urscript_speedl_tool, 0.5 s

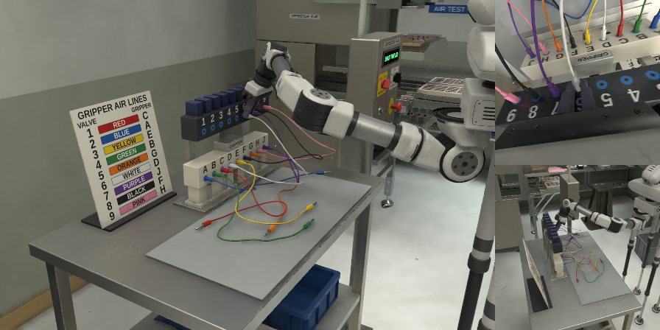R 1 393 1518, -37 89 25, -53 1 -85, 12. Base. Camera 652, 0 35 93, 100 0 0

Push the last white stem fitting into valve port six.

speedl(in_tool([-0.001, 0.000, 0.003, 0.00, 0.00, 0.00]), a=5)
rq_move(201)
set_base([-0.001, 0.000, 0.000])
